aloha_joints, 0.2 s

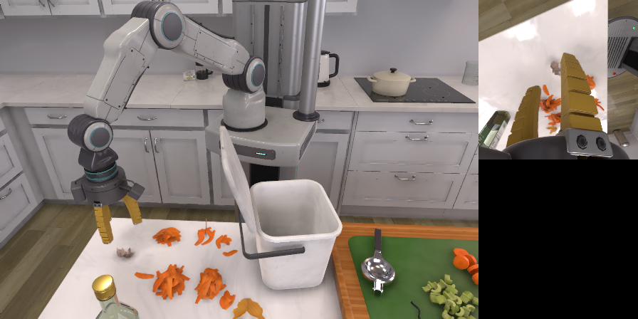R joints 14 55 84 42 60, 539 -123 88, -1 0 -100, -96 -27 1, 66. Torso joints 536. Camera 945 373 599, -79 -35 -51, -40 92 -2
[0.253, 0.956, 1.460, 0.738, 1.046, 0.65, 0.536]

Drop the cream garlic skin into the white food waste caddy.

[0.257, 1.026, 1.436, 0.685, 1.049, 0.65, 0.536]
